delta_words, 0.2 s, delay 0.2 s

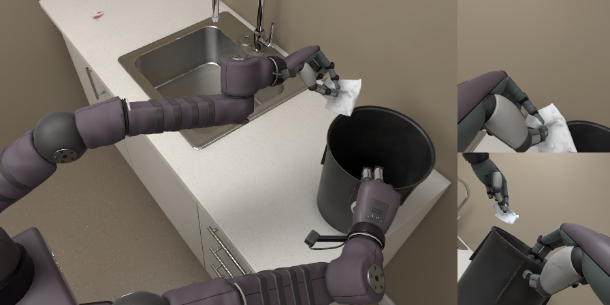R 291 748 467, 28 68 68, 27 -73 62, 5, tips 16 37 139, 24 58 140, 7 55 141, -9 34 61, -22 34 55. L 246 661 696, 79 60 -11, -40 37 -84, 0, tips 16 -23 140, 17 -36 138, 7 -38 65, -9 -37 57, -23 -36 52. Camera 1000, 0 80 60, 100 0 0

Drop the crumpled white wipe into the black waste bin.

R right 0 tipaway 0 close 5t500503499i499497499m500498499r499500500l500500500 L right 57 down 6 near 93 tipaway 5 cw 5 tipright 2t501480495i503513493m500500500r500501500l500500500
